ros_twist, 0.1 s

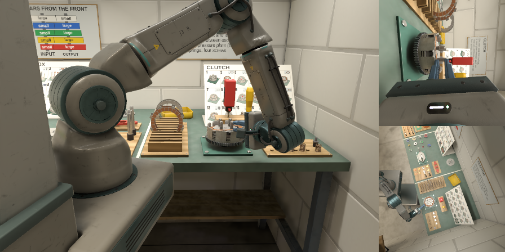R 507 -233 881, 74 65 -17, 13 11 99, 12. Base. Camera -351 -319 1155, 91 27 -31, 29 -96 1

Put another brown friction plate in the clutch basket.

twist: {linear: {x: -0.003, y: -0.005, z: 0.016}, angular: {x: -0.43, y: 0.47, z: 0.02}}
gripper: {position: 0.018}
cmd_vel: {linear: {x: 0.000, y: 0.000}, angular: {z: 0.00}}
